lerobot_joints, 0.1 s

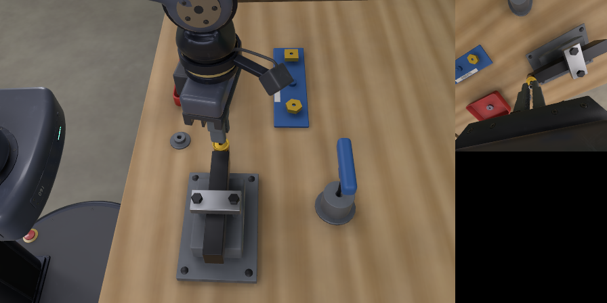R joints 2 28 93 0 58 -167, 479 -13 111, 0 0 -100, -25 -97 0, 9. Torso joints 526. Base. Camera 516 -365 559, -5 57 -82, 100 0 -6
{"j1.pos": 1.7, "j2.pos": 28.4, "j3.pos": 93.2, "j4.pos": -0.2, "j5.pos": 58.1, "j6.pos": -167.4, "grip.pos": 8, "t1.pos": 526.4, "forward.pos": 0.0, "left.pos": 0.0, "turn_left.pos": 0.0}

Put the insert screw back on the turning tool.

{"j1.pos": 1.7, "j2.pos": 28.6, "j3.pos": 93.5, "j4.pos": -0.2, "j5.pos": 57.6, "j6.pos": -167.4, "grip.pos": 0, "t1.pos": 526.4, "forward.pos": 0.1, "left.pos": 0.1, "turn_left.pos": 0.0}
